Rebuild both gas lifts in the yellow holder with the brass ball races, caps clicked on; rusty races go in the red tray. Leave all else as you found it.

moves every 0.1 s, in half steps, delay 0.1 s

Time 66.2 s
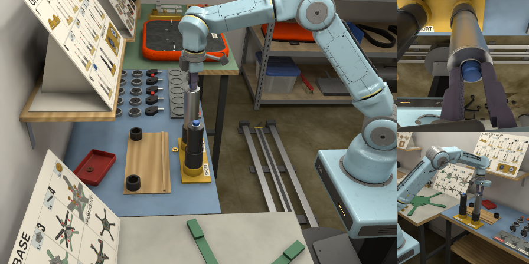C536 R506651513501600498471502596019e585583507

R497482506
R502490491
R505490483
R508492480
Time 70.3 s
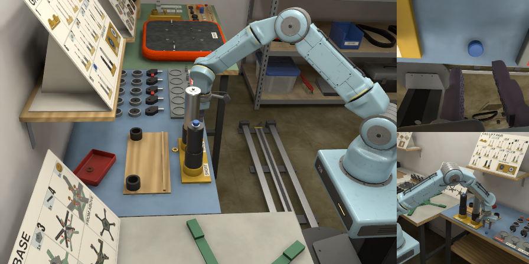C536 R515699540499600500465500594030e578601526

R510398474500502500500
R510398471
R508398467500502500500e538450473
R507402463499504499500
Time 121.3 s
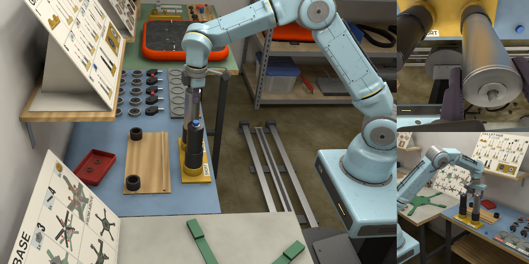C536 R507660506500600500471500596049e585583507

R503502500500500500513
hold
R500502500
Re500504508
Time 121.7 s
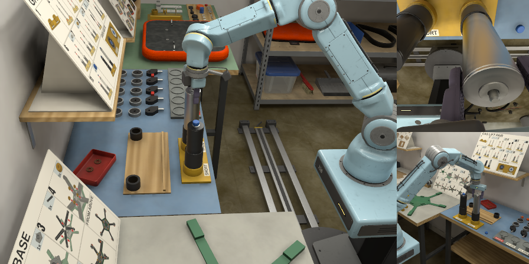C536 R508660506500600500471500596059e585583507

R501500499
R503498497
R501484496
R500462497
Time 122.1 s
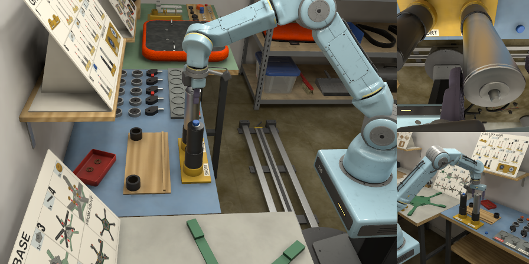C536 R508660506500600500471500596062e585583508

R501446499
R503444500
R513458515
R531476537
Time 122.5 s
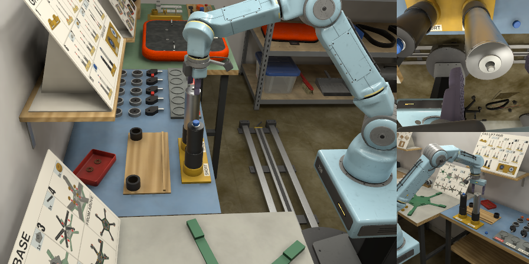C536 R508650505500600500471500596062e588580506

R545502557499498499468
R546526569
R539550573500496500500
R524566568
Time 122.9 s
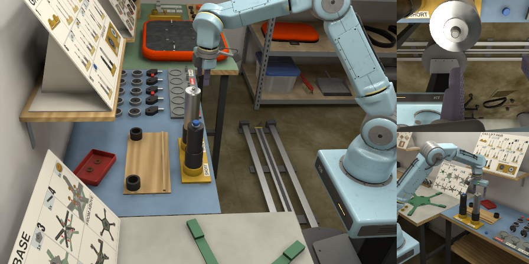C536 R517650516500600500470500595054e595577510

R509580562500496500500
R495586555
R488588549500498500500
R484590545501498501500e467552543
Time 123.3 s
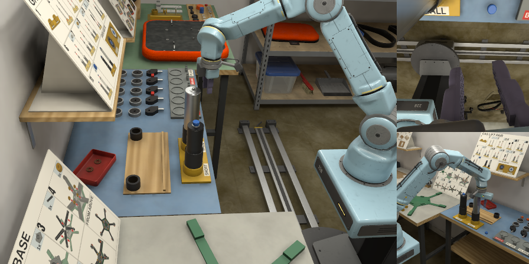C536 R519666530500600500467501594030e593582519

R482594538501498501500
R484596529500498500500
R485596522
R489594515
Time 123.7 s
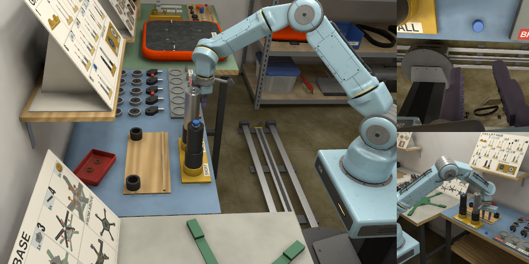C536 R516687539500600500466500594030e584594527

R495584509
R497564503
R500538500
hold
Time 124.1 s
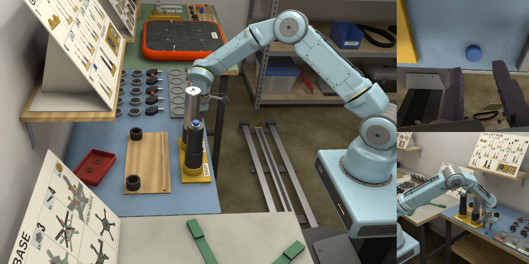C536 R514705541500600500466500594030e578605530

R500502500
hold
hold
R499510501
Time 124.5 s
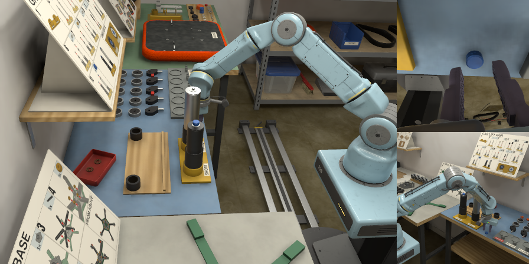C536 R514708541500600500466500594030e577606531

R499522504
R499526504
R497518503
R499510501
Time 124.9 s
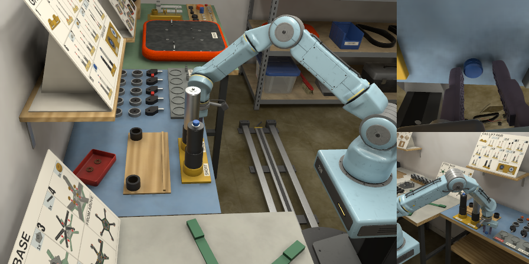C536 R514712542500600500466500594030e576608531

hold
hold
hold
R500500500500500500470
hold
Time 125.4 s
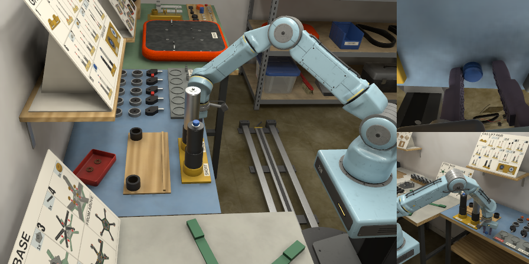C536 R514713542500600500466500594030e576609532

hold
hold
hold
hold
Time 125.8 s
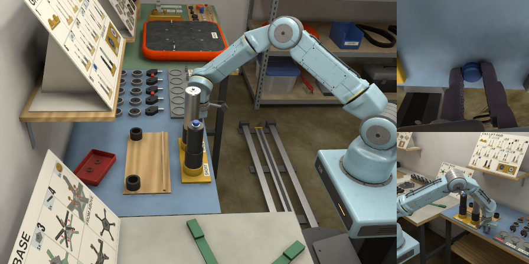C536 R514713542500600500466500594019e576609532

R500486500
R500462497
R502436491
R503418481
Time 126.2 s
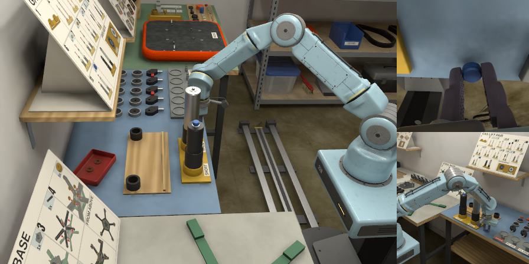C536 R514707541500600500466500594019e577607531

R503408476500502500500e530446479
R504406471e532446477
R503406473
R502404472500502500500
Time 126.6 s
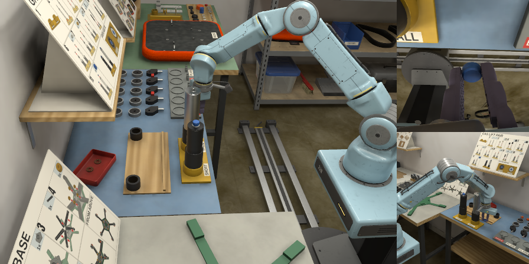C536 R515687536500600500467500594019e583595526

R502406472
R500406470499502499500
R496408466499504499500
R493408464
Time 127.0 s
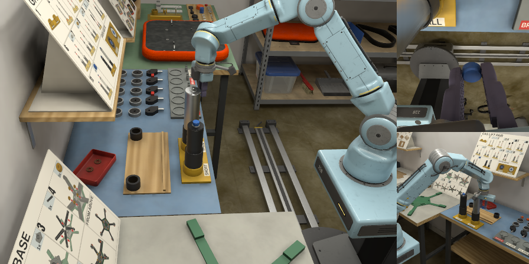C536 R515666530500600500469500595019e589585519

R488414459500502500500
R482420451500502500500
R475434442
R470458438
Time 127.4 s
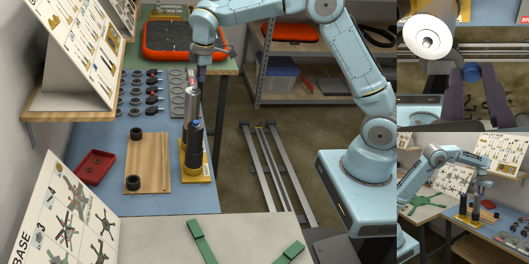C536 R512647519500600500470500596019e591580511

R474486449
R484508470
R494514486500502500500
R497508494
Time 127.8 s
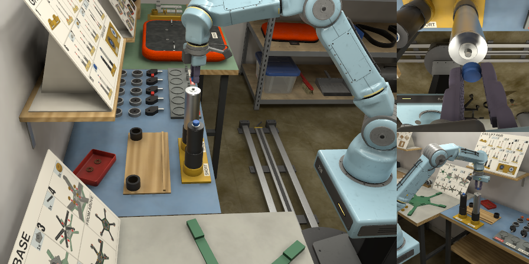C536 R507644510500600500470500596019e588580506

hold
hold
hold
R500512500
R500522500e498506511
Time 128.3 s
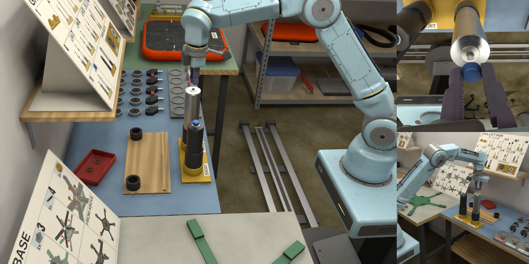C536 R507645510500600500471500596019e587581506

R500526500
R501526501
R500526500
R500522500
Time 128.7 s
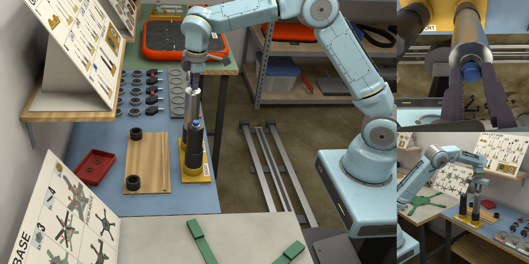C536 R507650510500600500471500596019e587582508

R500516500
R500514500
R500510500
R500504500
R500500500
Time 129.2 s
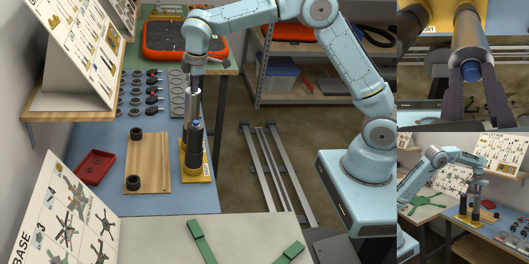C536 R507651510499600500471499596019e586582508

R500496500
hold
hold
R501496501500500500515
hold
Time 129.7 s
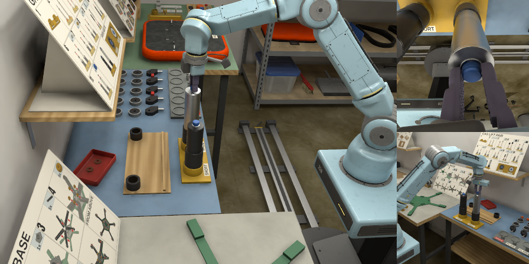C536 R507651510500600500471500596019e586582508

R500496500
hold
R500496500500500500538
R501476499
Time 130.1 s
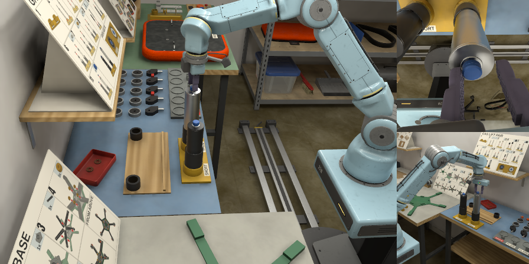C536 R507651510500600500471500596034e586582508

R504454496
R517442496
R533444503
R554450509
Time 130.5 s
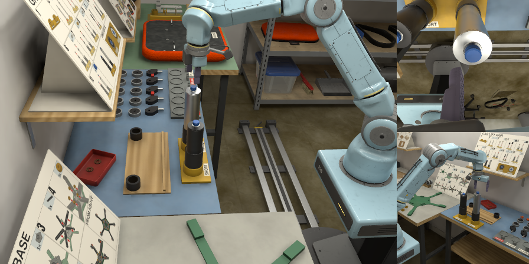C536 R508642509500600500471500596072e589579506

R570462510
R563472508
R544480505
R523490502
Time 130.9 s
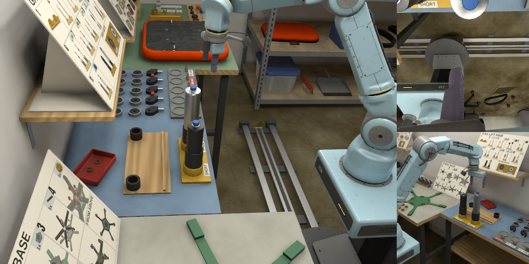C536 R521633511499600500471500596072e602570504

hold
hold
hold
hold
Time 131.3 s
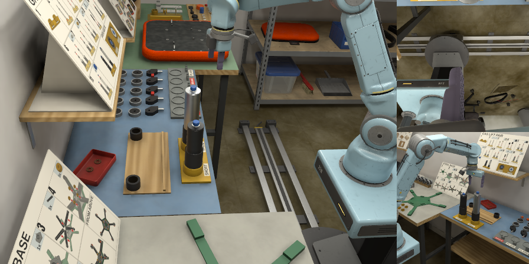C536 R524632511500600500471500596072e605569503

hold
hold
hold
hold
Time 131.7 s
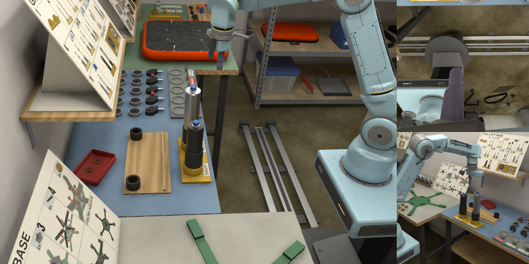C536 R524632511500600500471500596072e605569503

hold
hold
hold
hold
